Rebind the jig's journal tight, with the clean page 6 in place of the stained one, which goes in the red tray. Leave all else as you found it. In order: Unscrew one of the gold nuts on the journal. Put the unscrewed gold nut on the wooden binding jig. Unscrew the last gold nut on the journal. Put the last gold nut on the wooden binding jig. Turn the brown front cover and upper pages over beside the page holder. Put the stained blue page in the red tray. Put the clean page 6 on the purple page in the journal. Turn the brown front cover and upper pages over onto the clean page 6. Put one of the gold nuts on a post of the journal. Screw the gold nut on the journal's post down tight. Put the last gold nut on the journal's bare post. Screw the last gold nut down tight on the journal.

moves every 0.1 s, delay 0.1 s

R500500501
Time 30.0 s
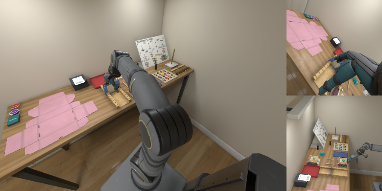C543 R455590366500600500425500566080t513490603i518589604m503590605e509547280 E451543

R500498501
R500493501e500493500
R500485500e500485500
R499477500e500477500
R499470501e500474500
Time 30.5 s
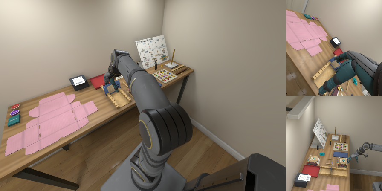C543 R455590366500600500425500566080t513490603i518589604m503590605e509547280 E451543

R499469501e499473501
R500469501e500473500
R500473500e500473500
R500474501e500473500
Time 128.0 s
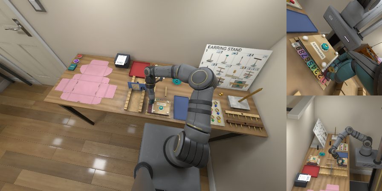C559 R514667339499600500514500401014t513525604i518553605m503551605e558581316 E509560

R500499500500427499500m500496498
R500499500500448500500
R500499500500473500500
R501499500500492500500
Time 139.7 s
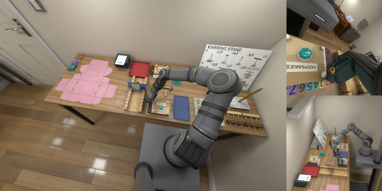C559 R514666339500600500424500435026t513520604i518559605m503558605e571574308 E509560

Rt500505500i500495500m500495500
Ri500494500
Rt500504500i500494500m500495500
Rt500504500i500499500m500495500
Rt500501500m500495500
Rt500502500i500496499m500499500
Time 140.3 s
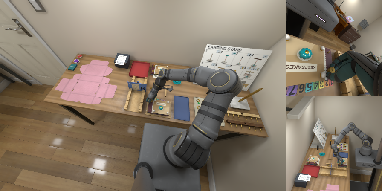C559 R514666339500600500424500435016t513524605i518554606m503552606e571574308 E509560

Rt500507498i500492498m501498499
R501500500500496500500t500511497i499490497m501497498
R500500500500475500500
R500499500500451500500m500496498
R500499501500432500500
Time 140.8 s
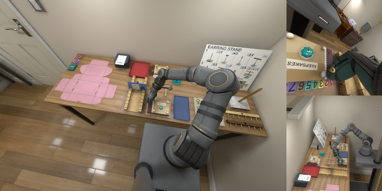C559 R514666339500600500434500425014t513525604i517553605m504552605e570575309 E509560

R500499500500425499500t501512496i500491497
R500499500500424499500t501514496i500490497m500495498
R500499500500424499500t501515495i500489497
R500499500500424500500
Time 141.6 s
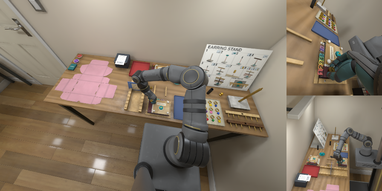C559 R514666339500600500578500437013t514526604i518552606m503551605e549580318 E509560

Rt500510497i499492498m501497499
hold
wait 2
R501500500500503500500t500505499i499496499m500498500
R501500500500509500500t500501500i500500499m499500500
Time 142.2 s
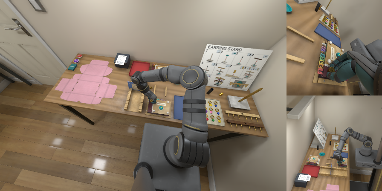C559 R514666339500600500580500440014t514525604i518552606m504551605e549580318 E509560

R501500500500529500500t500499500i500501500m500501500
R501500500500550501500t500499500i500502500m500502500
R501500500500567501500t500498500i500502500m501503500
R501499500500573501500t501498500i500503500m500503500
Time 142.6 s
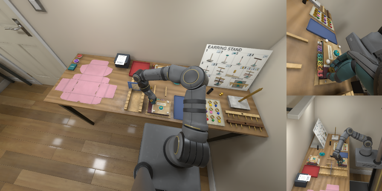C559 R514666339501600500561500421017t513523605i518553606m503553606e551581318 E509560

R500500500500574500500t500495500i500508500m500505500
R500499500500574500500t500497500i500508500
R500499500500573500500e542486478
R501499500500570501500i499503499
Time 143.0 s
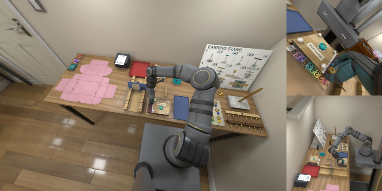C559 R514666339501600500479501402026t513520605i518559606m504558606e561580315 E509560

R501499500500549501500i499499500
R501500500500526501500i500498500
Ri500498500
hold
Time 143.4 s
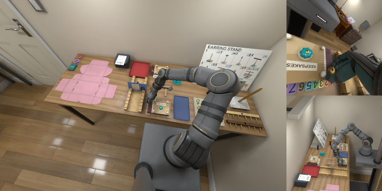C559 R514666339500600500424500434028t513519605i518561605m504559606e571575308 E509560

Ri500499500
Rt499503500i500497500m500496500
Rt499506500i500495500m500494500
Ri500495500
Rt500505500i500495500m500494500
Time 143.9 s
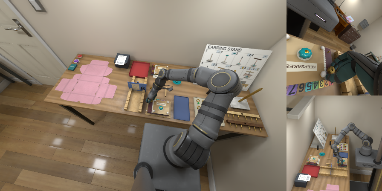C559 R514666339500600500424500435022t513521605i518557605m504556606e572575308 E509560

Rt500505500i500495500m500494500
Rt500501499i500499499m500499499
Rt501507498i500496498m500498498
Rt501512496i500493498m500497498
R501499500500496500500t502515495i499490497m500495498
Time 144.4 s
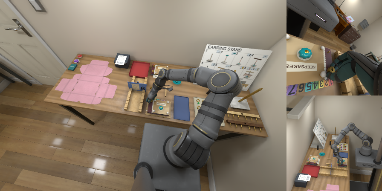C559 R514666339500600500424500435014t513526604i518554605m503552605e572575308 E509560

R501499500500475500500
R501499499500451500500t501514496i499490497m500494498
R500499500500432500500
R500499500500426499500m501495498
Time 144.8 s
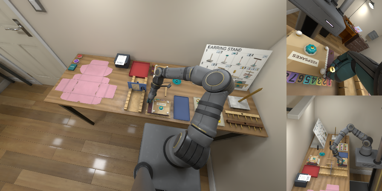C559 R514666339500600500450500413013t513526604i517554605m503551605e569578311 E509560

R500499500500424499500
R500499500500424499500
R501499500500424499500
R501499500500428500500
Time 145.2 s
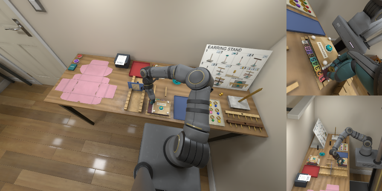C559 R514666339500600500536500407013t513526604i518553605m504551605e556582318 E509560

R500499500500449500500
hold
R500499500500492500500
hold
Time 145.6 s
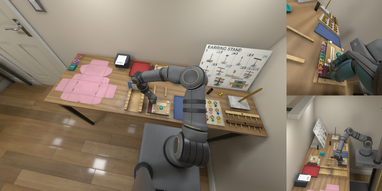C559 R514666339500600500580500440013t513526604i518554605m504551605e549580318 E509560

hold
R501500500500503500500t500511497i500493498m500497499
R501500500500510500500t500504499i500498499m500499499
R501500500500530500500t500499500i500501500m500501500
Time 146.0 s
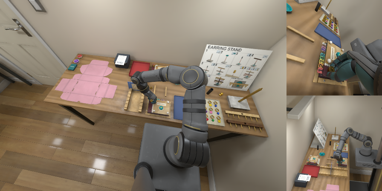C559 R514666339500600500580500440013t513526604i518554605m503551605e549580318 E509560

R501499500500551500500t500499500i500501500m500501500
R501499500500567500500t500498500i500502500m500502500
R501499500500572500500t501498500i500502500m500503500
R501500500500574500500t501495500i500505500m500507500e538498489
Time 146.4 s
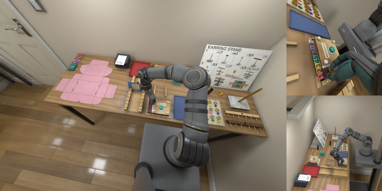C559 R514666339500600500533500406018t512524605i518556605m503553605e553581318 E509560

R501500500500574501500i500504500
R501499500500574501500t500497500i500502500m500504500
R501499500500570501500
R501499500500550501500
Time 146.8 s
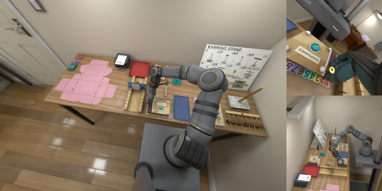C559 R514666339501600500441501419027t513519605i518559605m503559605e568577311 E509560

hold
R501500500500508501500
hold
hold
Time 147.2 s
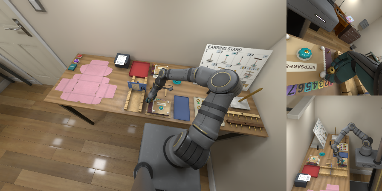C559 R514666339500600500424500435027t513519605i518559605m503559605e572575308 E509560

Rt499504500i500497500m500497500
Rt499506500i500495500m500495500
Rt500506500m500495500
R500499500t500505500i500495500m500495500
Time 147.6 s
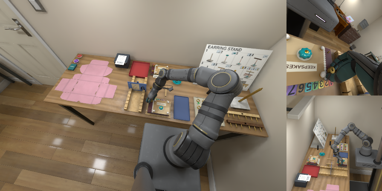C559 R514666339500600500424500435020t512523605i518556605m503556605e572575308 E509560

Rt500500499i500495500m500495500
Ri500499500m500495500
Rm500494500
Rt500504499i499497499m500499499
Rt501509498i499493498m500499498
Rt501510498m500499498
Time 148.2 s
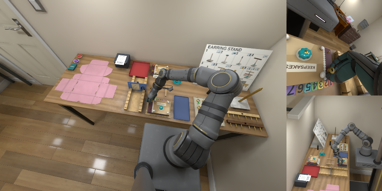C559 R514666339500600500424500435016t512523604i518553605m503551606e572575308 E509560

R501500500500496500500t501511498i500493498m500497499
R500499500500475500500i500492498
R500500499500451500500
R500500500500432499500t501511497
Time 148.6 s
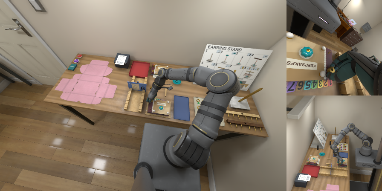C559 R514666339500600500434500425014t513525604i518553605m503551605e571576309 E509560

R500500500500425499500t501512496i499491497m500497498
R500500500500424499500t501513496m501496498
R500500500500424499500t501514495i499489496
R501499500500424500500t500514496
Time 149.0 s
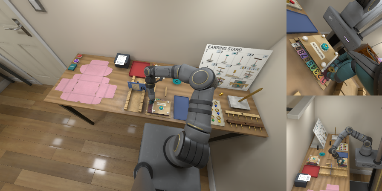C559 R514666339500600500525500403013t513525604i518553605m504550605e556582317 E509560

R501499500500427500500
R500499500500448500500
R500499500500473499500
hold
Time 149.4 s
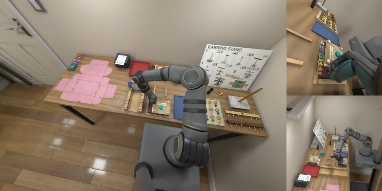C559 R514666339500600500580500440013t513525604i518553605m504550605e549580318 E509560

hold
R501500500500500500500
Rt500511497i500492498m500497499
R501500500500503500500t500504499i500497499m500499499
R501499500500509500500t500499500i500501500m500501500
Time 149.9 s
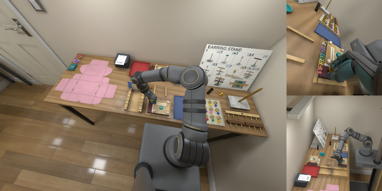C559 R514666339500600500580500441013t513525604i518553605m504550605e549580318 E509560

R501500500500529500500t500499500i500501500m500501500
R501500500500550500500t500498500i500502500m500502500
R501500500500567501500t500498500i500502500m500503500e526508500
R501499501500573501500t500495500i500505500m500507500
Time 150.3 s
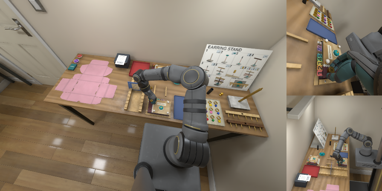C559 R514666339500600500561500421017t513523605i518554606m504552605e551581318 E509560

R501499500500574501500t500496500
R501499500500574500500t500498500
R500499500500574500500
R501499500500570500500
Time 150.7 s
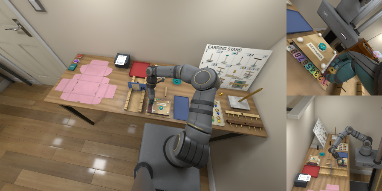C559 R514666339501600501469501405027t513519605i518559606m504559605e565579313 E509560

R501499500500550501500
hold
hold
hold
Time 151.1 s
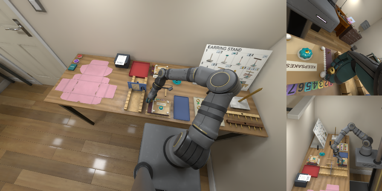C559 R514666339500600500424501435027t513519605i518559606m504559605e571575308 E509560

hold
Rt500504500i500496500m500497500
Rt500506500i500494500m500495500
Rt500506500i500494500
Rt500505500i500494500m500495500
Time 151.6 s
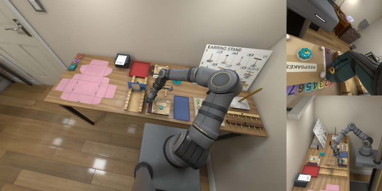C559 R514666339500600500424500435022t513522605i518556606m504557605e572575308 E509560

Rt500499500i500493500m500495500
Ri500499499m500495500
Rt500502500i499497499m500499500
Rt501509498i499494498m500500499
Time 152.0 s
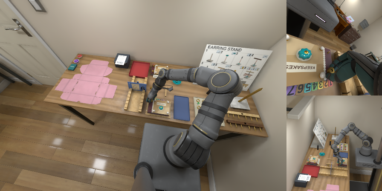C559 R514666339500600500424500435017t513522605i518553606m504551606e572575308 E509560

Rt501515496i499490497m500499498
Rt501513496m500498498
R500500500500496500500m500497499
R500500500500475500500i500490497
R500500500500451500500t500512497
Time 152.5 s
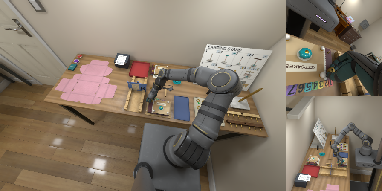C559 R514666339500600500426500433014t513525604i518552606m504551605e572575308 E509560

R500500500500432500500t500513496
R500500500500426499500t501515496i499489497m500497499
R500500500500424499500t501516495i499488496
R500499500500424499500
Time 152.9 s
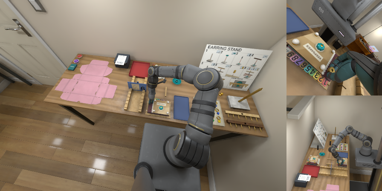C559 R514666339500600501502501400013t513525605i519551606m503551605e559582316 E509560

R500500500500423499500
R500500500500427499500m500496499
R499499500499448499500
R500499500499472500500
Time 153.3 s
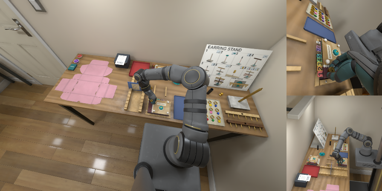C559 R514666339500600500575500434013t513525604i519551606m503551605e549580318 E509560

hold
Rt501514496i498490497m501497499
Rt500511497i498492497m501498499
Rt500509498i499493498
R500500500500503500500t500503499i500497499m500499499
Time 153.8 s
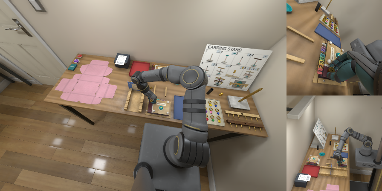C559 R514666339500600500580500441014t513525604i518552606m504551605e549580318 E509560

R500500500501509500500t501500500i501500500m499500500
R501500500501529500500t500499500i501501500m499501500e509507502
R501500500501551500500t500498500i500501500m500502500
R501500500500567500500t500498500i500502500m500503500
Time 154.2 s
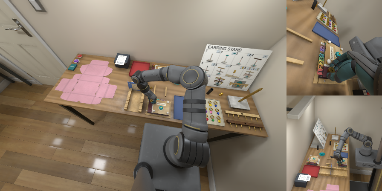C559 R514666339500600500574500432016t513524605i519553606m503552605e549580318 E509560

R501500500500573501500t500495500i500507499m500506500
R501499500500573501500t500496500i499507499
R501499500500574501500t500498500i499505499m500504500
R501499500499574501500
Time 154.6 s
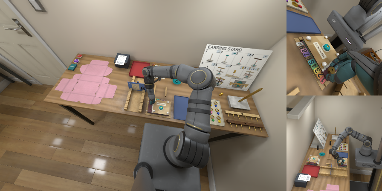C559 R514666339500600501501501400025t512520605i519558605m503557605e559581316 E509560

R501499500499570501500i499500500
R501499500499550501500
R501500500500526500500
Ri500499500
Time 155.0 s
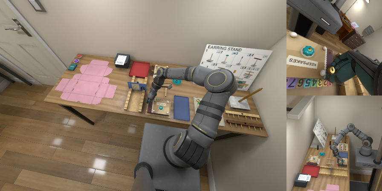C559 R514666339500600500428500430027t512519605i518560605m503559605e571576309 E509560

hold
hold
Rt500504500i500498500m500497500
Rt500506500i500495500m500495500
hold
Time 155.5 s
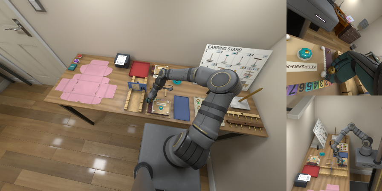C559 R514666339500600500424500435026t513520605i518559605m503559605e571575308 E509560

Rt500505500i500495500m500495500
Rt500505500i500499500m500495500
Rt500500499i500501500m500495500
Rt500502499i500498499m501499499
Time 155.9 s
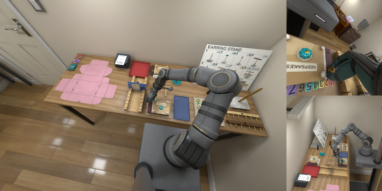C559 R514666339500600500424500435016t513525605i518556606m503552606e571575308 E509560

Rt501508498i500494499m501499499
Rt501513497i500492498m501497498
hold
R501499499500496500500t501511497i499493498
R500499499500475500500
